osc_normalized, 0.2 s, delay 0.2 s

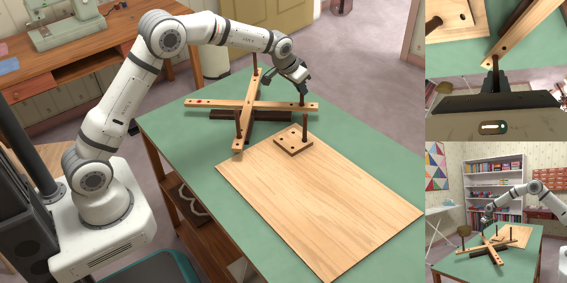R 783 35 126, 43 2 -90, -5 100 0, 13. Base. Camera 115 -828 873, 26 71 -65, 88 -45 -14

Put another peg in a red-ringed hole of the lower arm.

[0.000, 0.000, 0.000, 0.000, 0.000, 0.000, 0.38, 0.000, 0.000, 0.000]
